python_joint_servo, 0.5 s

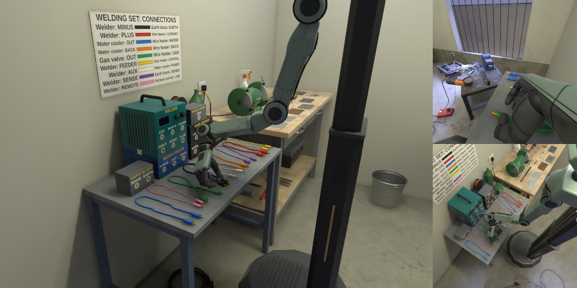R joints -11 8 67 44 -93 -68, 352 215 842, -53 4 -85, 7 100 1, 12, tips 23 33 127, 24 77 129, 8 52 89, -13 48 79. Torso joints 836. Base. Camera -163 1213 1480, 43 -83 -37, -89 -46 0
arm.servo_j([-0.201, 0.133, 1.169, 0.773, -1.628, -1.194])
arm.gripper.move(0.012)
arm.move_thumb(0.023, 0.033, 0.127)
arm.move_index(0.024, 0.077, 0.129)
arm.move_middle(0.008, 0.052, 0.089)
arm.move_ring(-0.013, 0.048, 0.079)
torso.move(0.836)
base.move(0.000, 0.000, 0.000)

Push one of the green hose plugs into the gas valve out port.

arm.servo_j([-0.203, 0.144, 1.133, 0.771, -1.607, -1.209])
arm.gripper.move(0.015)
arm.move_thumb(0.023, 0.032, 0.129)
arm.move_index(0.023, 0.081, 0.131)
arm.move_middle(0.008, 0.052, 0.090)
arm.move_ring(-0.013, 0.048, 0.080)
